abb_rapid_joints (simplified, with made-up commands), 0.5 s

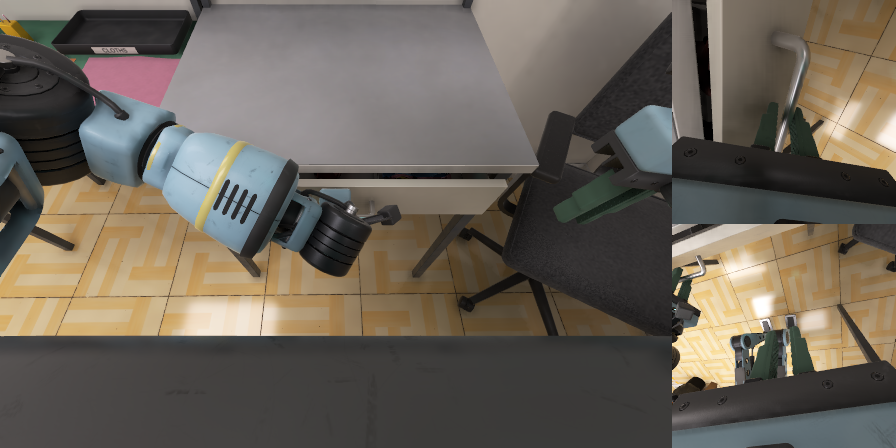R joints 139 74 -89 133 107 -89 61, 383 -279 232, 0 17 -99, 0 -99 -17, 16. L joints 124 8 -118 113 40 -81 29, 489 1 36, 61 0 -79, -79 0 -61, 16. Torso joints 267. Base. Head 0 62. Camera 220 0 507, 47 0 -88, 0 -100 0
T_ROB_R: MoveAbsJ [139.4,73.8,-89.4,133.1,107.0,-88.8,60.6], v10, fine, tool0;
T_ROB_R: g_MoveTo 15.7;
T_ROB_L: MoveAbsJ [123.5,8.2,-117.6,112.7,40.4,-80.8,28.7], v10, fine, tool0;
T_ROB_L: g_MoveTo 16.1;
Set_torso [266.8];
Set_base [0.0,0.0,0.0];
Set_head [0.0,62.0];

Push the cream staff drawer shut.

T_ROB_R: MoveAbsJ [139.5,73.7,-89.3,133.1,107.1,-88.9,60.7], v10, fine, tool0;
T_ROB_L: MoveAbsJ [124.1,8.2,-117.7,112.1,40.7,-80.1,28.3], v10, fine, tool0;
T_ROB_L: g_MoveTo 15.4;
Set_base [-0.1,0.0,0.0];
